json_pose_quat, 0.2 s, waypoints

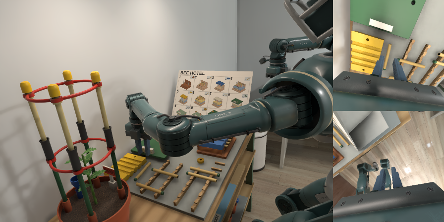R 329 -228 194, 0 1 -100, 3 -100 -1, 18. L 495 438 94, 1 0 -100, -91 -42 -1, 26. Base. Camera -202 807 566, 75 -54 -37, -61 -78 -11
{"right": {"position": [0.329, -0.228, 0.194], "rotation": [0.005, -1.000, -0.014, 0.002], "gripper": 0.018}, "left": {"position": [0.495, 0.438, 0.094], "rotation": [0.004, -0.843, 0.538, -0.002], "gripper": 0.026}, "base": [0.000, 0.000, 0.000]}

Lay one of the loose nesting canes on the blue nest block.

{"left": {"position": [0.494, 0.438, 0.066], "rotation": [0.004, -0.843, 0.538, -0.003], "gripper": 0.023}}
